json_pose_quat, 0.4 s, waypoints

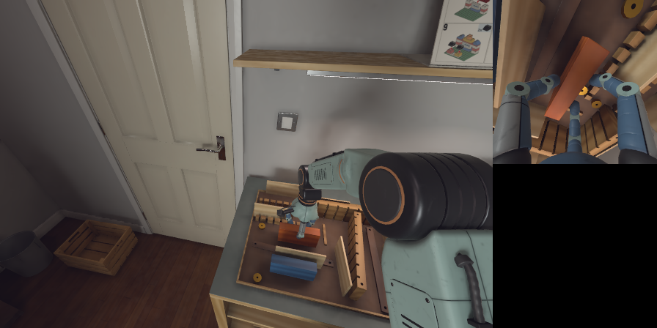R 532 135 940, 0 0 -100, 100 0 0, 52, tips 0 -34 146, 29 17 147, -29 17 147. Base. Camera 55 229 1574, 78 18 -60, 22 -98 0
{"arm": {"position": [0.532, 0.135, 0.940], "rotation": [0.002, 0.708, 0.706, 0.002], "gripper": 0.052, "thumb": [0.000, -0.034, 0.146], "index": [0.029, 0.017, 0.147], "middle": [-0.029, 0.017, 0.147]}, "base": [0.000, 0.000, 0.000]}

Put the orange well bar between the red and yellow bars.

{"arm": {"position": [0.532, 0.135, 0.938], "gripper": 0.031, "thumb": [0.000, -0.023, 0.146], "index": [0.019, 0.011, 0.147], "middle": [-0.018, 0.011, 0.147]}}
